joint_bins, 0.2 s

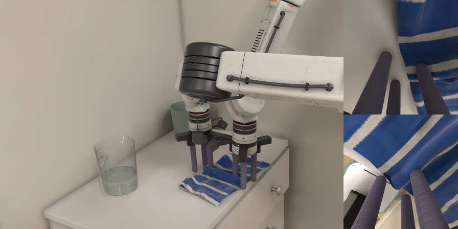R joints 133 -15 26 107 -22 -28 -19, 505 11 813, 5 -1 -100, 99 -15 5, 42. L joints 96 10 63 73 -53 -80 -17, 655 -16 813, -1 0 -100, -99 15 1, 42. Torso joints 718. Camera 51 948 1383, 56 -76 -32, -82 -56 -10

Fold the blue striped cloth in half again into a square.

128 129 128 127 128 127 128 81 128 127 127 128 129 126 128 81 128
